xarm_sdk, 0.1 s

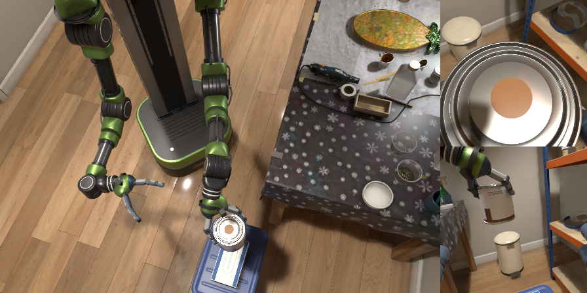R 586 -309 807, 86 51 -1, 51 -86 -5, 126, tips 0 -75 146, 12 74 147, -12 74 147. L 825 -105 840, 70 8 -71, 10 -99 -1, 99, tips 0 56 146, 12 -60 147, -12 -61 147. Camera 1099 -182 2097, -41 14 -90, 45 89 -7
right.set_servo_cartesian([585.7, -308.6, 807.4, -102.1, -87.0, -47.4])
right.set_gripper_position(850)
right.move_thumb(0.0, -74.8, 145.6)
right.move_index(11.5, 73.7, 146.7)
right.move_middle(-11.5, 73.6, 146.7)
left.set_servo_cartesian([825.0, -104.5, 840.0, -179.4, -44.9, 5.4])
left.set_gripper_position(669)
left.move_thumb(0.0, 55.6, 145.8)
left.move_index(11.5, -60.4, 146.8)
left.move_middle(-11.5, -61.3, 146.8)

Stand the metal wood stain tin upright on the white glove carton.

right.set_servo_cartesian([585.3, -308.1, 808.0, -102.0, -87.1, -47.4])
left.set_servo_cartesian([832.6, -123.7, 806.6, -179.3, -44.8, 3.3])
left.set_gripper_position(570)
left.move_thumb(0.0, 18.2, 142.1)
left.move_index(11.5, -31.3, 147.1)
left.move_middle(-11.5, -29.1, 146.9)
